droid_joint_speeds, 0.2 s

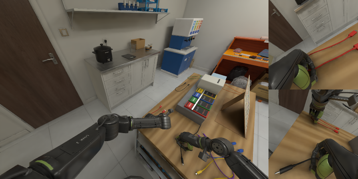R joints -16 50 -3 115 66 -55 -16, 342 -271 -4, -10 16 -98, 83 56 1, 0, tips 18 39 106, 21 49 107, 6 45 63, -10 43 56, -22 41 51. L joints 60 -12 -94 61 27 -93 128, 493 -101 -5, 12 -11 -99, -70 -71 0, 0, tips 18 -37 106, 20 -51 108, 6 -45 63, -10 -43 56, -22 -41 51. Torso joints 471. Base. Head 4 39. Camera 108 2 631, 77 5 -63, 7 -100 0

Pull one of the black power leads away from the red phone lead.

[0.00, 0.00, 0.00, 0.00, 0.00, 0.00, 0.00, 0.94, -0.005, -0.060, 0.015, -0.010, 0.082, 0.020, 0.000, -0.001, 0.033, 0.000, -0.017, 0.027, 0.003, -0.015, 0.028, 0.00, 0.01, 0.00, 0.00, 0.00, 0.00, 0.00, 0.94, 0.000, 0.055, 0.014, -0.011, -0.077, 0.014, 0.000, -0.003, 0.023, 0.000, 0.006, 0.032, 0.003, 0.009, 0.033, 0.000, 0.000, 0.000, 0.00, 0.00, 0.00]
